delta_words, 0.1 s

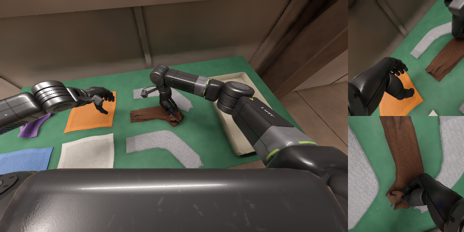R -6 551 317, 56 62 -55, -44 78 44, 0, tips 15 40 125, 21 54 127, 4 54 126, -13 47 122, -27 49 109. L -307 455 306, 0 100 0, -10 0 -100, 55, tips 15 -12 124, 21 -82 125, 4 -82 125, -13 -82 122, -28 -85 110. Base. Head 0 60. Camera 1405, 0 88 48, 100 0 0

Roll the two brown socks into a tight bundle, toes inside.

R left 2 down 4 away 2t505538480i499477489m501489494r500500500l500500500 L right 0 tipaway 0 open 1t500500500i500500500m500500500r500500500l500500500 B500500500
